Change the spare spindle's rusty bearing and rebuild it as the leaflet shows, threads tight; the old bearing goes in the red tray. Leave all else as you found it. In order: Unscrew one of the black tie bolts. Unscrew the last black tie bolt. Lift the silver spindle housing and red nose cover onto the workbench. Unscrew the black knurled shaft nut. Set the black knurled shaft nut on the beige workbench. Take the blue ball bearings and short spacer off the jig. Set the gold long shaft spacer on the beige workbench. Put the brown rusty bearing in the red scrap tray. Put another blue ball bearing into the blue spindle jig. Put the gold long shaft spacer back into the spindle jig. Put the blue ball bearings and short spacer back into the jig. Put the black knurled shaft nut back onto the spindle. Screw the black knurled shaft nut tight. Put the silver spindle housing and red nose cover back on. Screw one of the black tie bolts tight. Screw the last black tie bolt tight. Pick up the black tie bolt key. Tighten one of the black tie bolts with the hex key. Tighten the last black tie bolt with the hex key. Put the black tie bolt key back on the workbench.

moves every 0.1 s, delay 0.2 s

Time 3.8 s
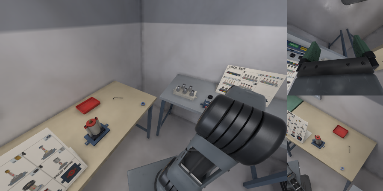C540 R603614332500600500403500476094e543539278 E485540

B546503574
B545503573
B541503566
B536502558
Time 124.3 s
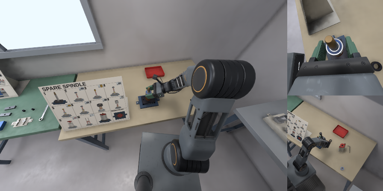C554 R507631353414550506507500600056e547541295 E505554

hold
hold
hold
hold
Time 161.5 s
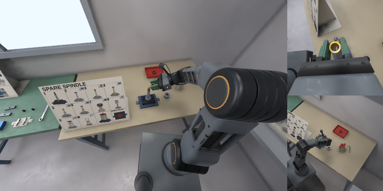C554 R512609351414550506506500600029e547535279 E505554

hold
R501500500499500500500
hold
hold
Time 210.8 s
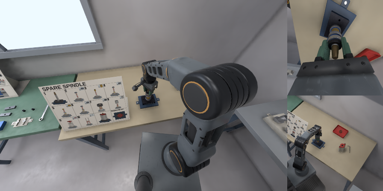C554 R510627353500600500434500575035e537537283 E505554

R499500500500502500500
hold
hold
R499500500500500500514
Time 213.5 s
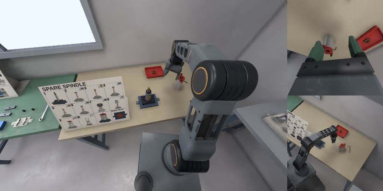C554 R552612376500600500413500549071e547541295 E505554

R531504518501489499500
R523505514501492499503
R517509510500494500500
R513514508500495500500
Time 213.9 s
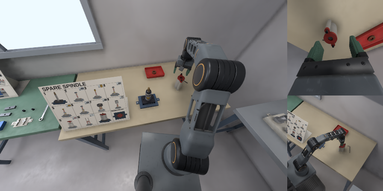C554 R569614386500600500404500529075e554548305 E505554

R508518505
R503518502
R500512500
hold
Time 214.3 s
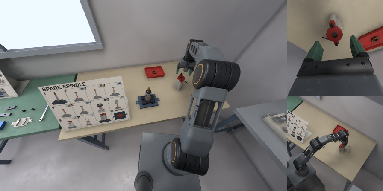C554 R575619390500600500403500522078e556551309 E505554

hold
hold
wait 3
R500510499
R500520499
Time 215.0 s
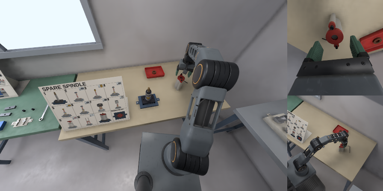C554 R575622390500600500403500523078e557552310 E505554

R501528499
R501529499
R500525500
R500519500
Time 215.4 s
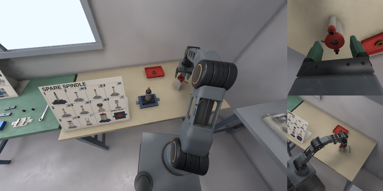C554 R575630390500600500403500523078e557553311 E505554

R500510500
hold
hold
R500499500500499500467
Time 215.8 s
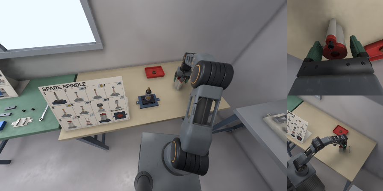C554 R575638390500600500403500523078e558555314 E505554

hold
R500500500
hold
hold
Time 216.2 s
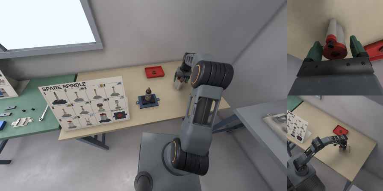C554 R575638390500600500402500522078e558555314 E505554

hold
hold
hold
hold
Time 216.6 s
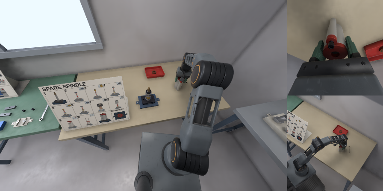C554 R575638390500600500402500522056e558555314 E505554

hold
R499489500
R499478499
R496470498501497500500
R491471495500492500500
R485474492500487500500
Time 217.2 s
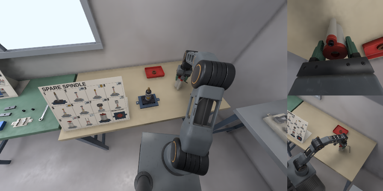C554 R575633389500600500402500521056e557554312 E505554

R479478488500482500500
R471478482500474500500
R463475479500467500500
R457473476500463500500
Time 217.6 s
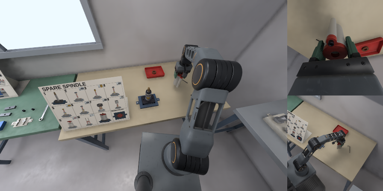C554 R567623385500600500400500498056e554549306 E505554

R454471474500460500500
R453471473500459500500
R452470472499458500500
R452471472499458500500
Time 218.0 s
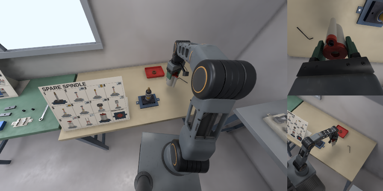C554 R549611375500600501416501445056e547541294 E505554

R453471473500459501500
R454471474500460501500
R456473475500462500500
R463478479500468500500
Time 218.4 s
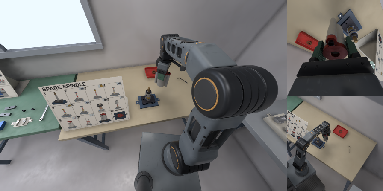C554 R529600363500600500463500407056e542536282 E505554

R472484484500475500500
R478494488499480500500
R482504490499484500500
R489516494500490501500
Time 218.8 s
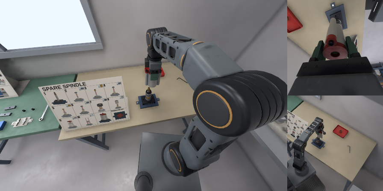C554 R514592355501600501507501400056e541535275 E505554

R496523498
R500524500
R500521500
R500511500
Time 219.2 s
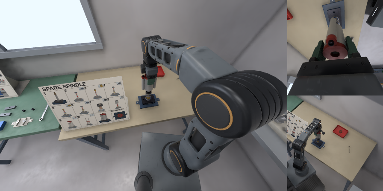C554 R510600353500600500519500402056e540535274 E505554

hold
hold
R501498499
hold
hold
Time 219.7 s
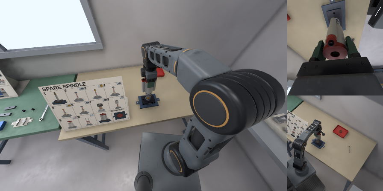C554 R510604353500600500519500402056e539535276 E505554

hold
R500499500
R500501500
R501503500499499499500
R501504500
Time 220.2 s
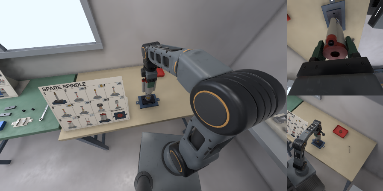C554 R510605353500600500519500402056e539535275 E505554

R500504500500500500500
R500504500
R500504500
R500504500
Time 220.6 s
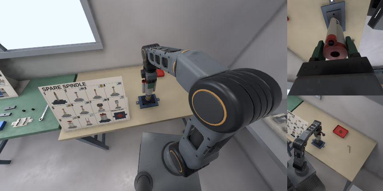C554 R510607353500600500520500402056e539535276 E505554

R500504499
R500504499
R500504500
hold
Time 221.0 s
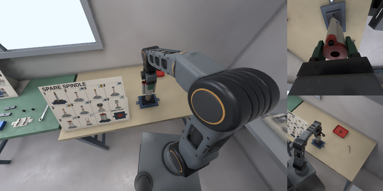C554 R510610353500600500519500402056e539535277 E505554

hold
hold
R501508500
R501519500
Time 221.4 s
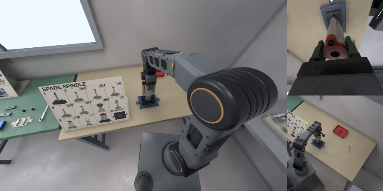C554 R510611353500600500519500402056e539535277 E505554

R500527500
R500528499
R500525499
R500521500
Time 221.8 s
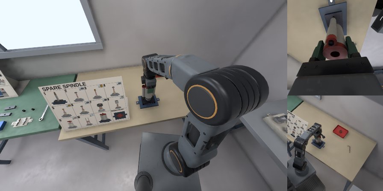C554 R510620353500600500519500402056e538536280 E505554

R500515500
R500510500
R500505500
hold
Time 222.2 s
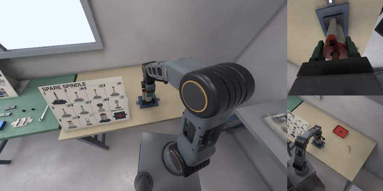C554 R510629353500600500519500402056e536537284 E505554

hold
R500498500
hold
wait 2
R500500500500500500514
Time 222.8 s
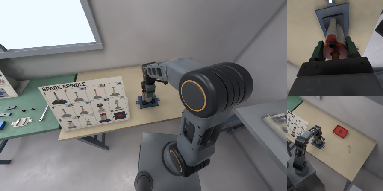C554 R510629353500600500519500402056e536537284 E505554

hold
hold
hold
hold
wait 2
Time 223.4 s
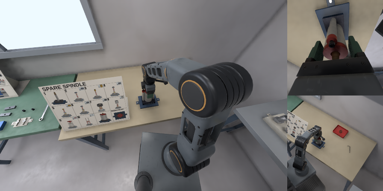C554 R510629353500600500519500402070e536537284 E505554

hold
R500490500500500500497
R500480500500500500488
R500472500
R500471500500499500480
R499474500500495500500
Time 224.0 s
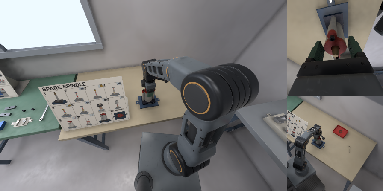C554 R510624353500600500519500402068e537537283 E505554

R498481500500489500489
R496489500500479500500
R494495499500468500492
R492498498499459500500
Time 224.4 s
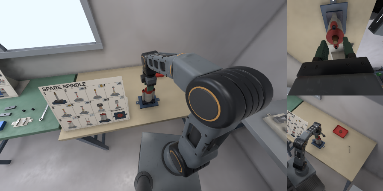C554 R510614353500600500531500405043e538536279 E505554

R491499498499453500492
R490499498500451500500
R490500498500450500494
R491501498500452501500
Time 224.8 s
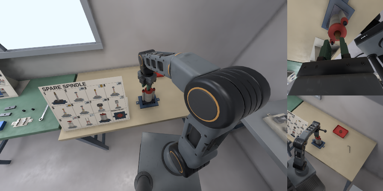C554 R506613352501600500581499441027e537536279 E505554

R492503499500456501496
R494505499500465500500
R495508499500474500500
R497511499500486500500
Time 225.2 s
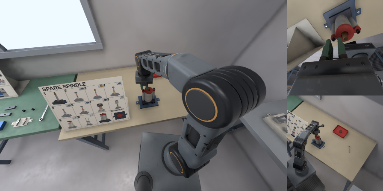C554 R502614351500600500600500505017e536536279 E505554

R499512500500495500500
R500510500
R501507500500500500483
hold
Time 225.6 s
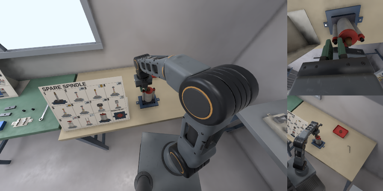C554 R501618351501600500597499524017e535536280 E505554

hold
hold
hold
hold
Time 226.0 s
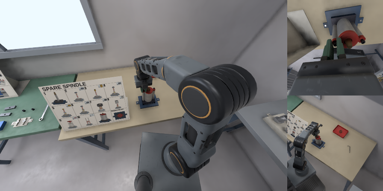C554 R501620351501600500597499524010e535537281 E505554

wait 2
R500500500500523500500
R500500500500547500500
R500500500500556500500
R499500500500556500500
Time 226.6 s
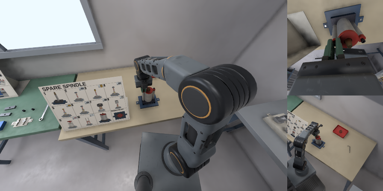C554 R501620351501600500599499511009e535537281 E505554

R499500500500556500500
R499500500501556500500
R499500500501556500500
R499500500500556500500
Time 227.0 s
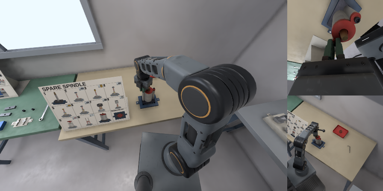C554 R501620351500600500575499434009e535537281 E505554

R499500500500557500500
R499500500500556500500
R499500501500556500500
R499500501501557500500
